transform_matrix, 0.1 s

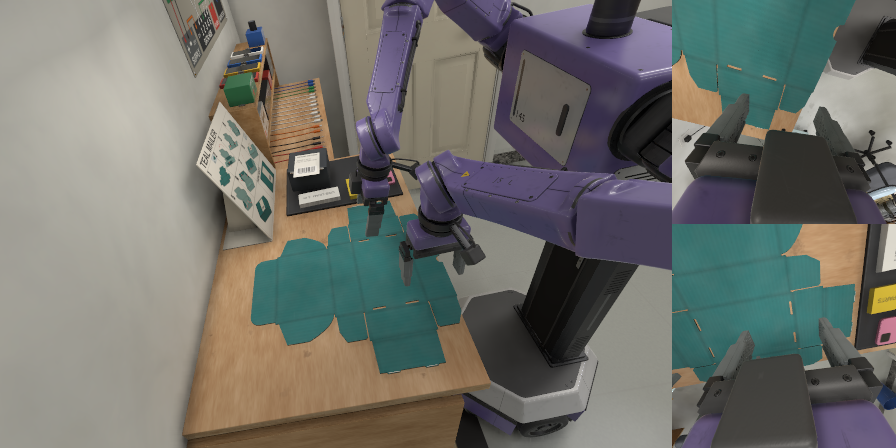R 479 -19 111, 17 -10 -98, -1 -99 10, 94. L 392 168 102, 5 0 -100, -100 -5 -5, 94. Base. Camera 552 578 642, 0 -74 -67, -98 13 -15
right matrix: 0.985 -0.014 0.169 0.479 0.003 -0.995 -0.101 -0.019 0.170 0.100 -0.980 0.111; gripper: 0.094
left matrix: 0.051 -0.997 0.054 0.392 -0.999 -0.052 -0.004 0.168 0.007 -0.054 -0.999 0.102; gripper: 0.094
base: 0.000 0.000 0.000

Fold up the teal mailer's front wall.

right matrix: 0.978 -0.030 0.207 0.479 -0.026 -0.999 -0.022 0.010 0.208 0.016 -0.978 0.113
